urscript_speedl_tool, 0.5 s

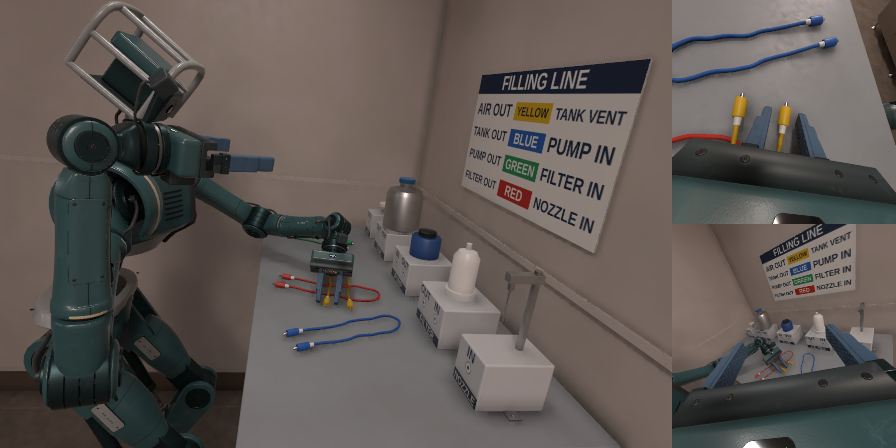R -132 90 619, 71 7 70, 69 8 -72, 110. L 26 479 942, -5 71 -71, -100 0 8, 34. Base. Camera 495, 3 29 96, 100 -10 0

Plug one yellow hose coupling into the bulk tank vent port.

speedl(in_tool([0.000, 0.000, 0.000, 0.00, 0.00, 0.00]), a=5) # right
rq_move(0) # right
speedl(in_tool([0.000, 0.000, 0.000, 0.00, 0.00, 0.00]), a=5) # left
rq_move(254) # left
set_base([0.000, 0.000, 0.000])
